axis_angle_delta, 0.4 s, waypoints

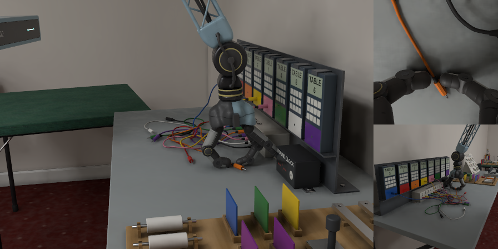R 773 -129 3, 4 0 -100, 99 13 4, 12, tips 0 -19 157, 30 125 157, 0 16 160, -30 125 157. Base. Camera 705 -1193 411, -5 96 -27, 100 4 -3

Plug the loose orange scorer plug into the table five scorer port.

position: 0.0 0.0 -0.1; rotation: 0.31 -0.90 0.29 0.3; gripper: 0.3; thumb: 0.0 0.2 0.1; index: 0.0 0.0 0.0; middle: 0.0 -0.5 0.0; ring: 0.0 0.1 0.0
base: 0.0 0.0 0.0
